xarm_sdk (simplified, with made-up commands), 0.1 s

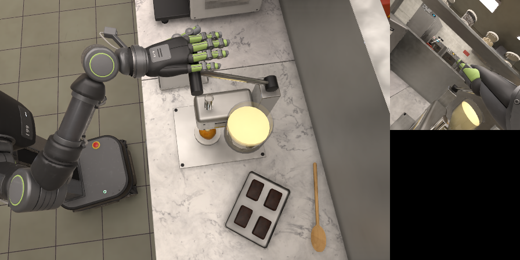R 655 -86 446, 52 1 -86, 85 -6 52, 24, tips 54 94 69, 28 130 89, 5 140 91, -19 132 87, -41 113 77. Camera 580 -419 1012, 5 29 -96, 96 -28 -3
arm.set_servo_cartesian([655.5, -86.0, 445.6, 148.9, -2.4, 87.4])
arm.set_gripper_position(249)
arm.move_thumb(54.0, 94.4, 68.6)
arm.move_index(28.5, 130.0, 89.1)
arm.move_middle(5.0, 140.2, 91.1)
arm.move_ring(-18.6, 132.3, 87.2)
arm.move_little(-41.5, 112.9, 76.6)

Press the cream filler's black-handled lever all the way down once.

arm.set_servo_cartesian([659.4, -85.4, 484.6, 148.5, -2.5, 87.3])
arm.set_gripper_position(252)
arm.move_thumb(53.2, 94.7, 68.6)
arm.move_index(28.7, 132.3, 85.9)
arm.move_middle(4.4, 139.5, 91.6)
arm.move_ring(-18.7, 132.5, 87.0)
arm.move_little(-41.3, 113.6, 76.4)
